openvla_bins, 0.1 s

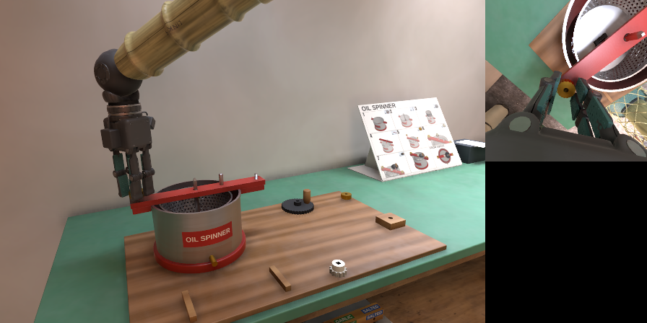R -224 54 658, 4 96 27, 81 12 -57, 29. Camera 410, -5 -96 -28

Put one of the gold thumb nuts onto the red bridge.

128 128 128 130 167 140 40
